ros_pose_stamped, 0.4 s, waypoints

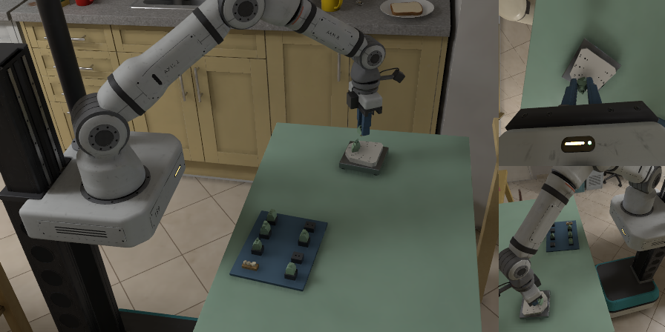R 619 352 95, 0 1 -100, 45 -89 -1, 17. Base. Camera 657 -979 968, -21 77 -60, 98 21 -8
pose: {position: {x: 0.6194, y: 0.3523, z: 0.0949}, orientation: {x: -0.973, y: -0.229, z: -0.001, w: 0.004}}
gripper: {position: 0.0174}
base: {forward: 0.0000, left: 0.0000, turn_left: 0.000}

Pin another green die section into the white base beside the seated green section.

pose: {position: {x: 0.6205, y: 0.3566, z: 0.0929}, orientation: {x: -0.973, y: -0.230, z: -0.003, w: 0.005}}
gripper: {position: 0.0000}
base: {forward: 0.0006, left: 0.0000, turn_left: 0.000}
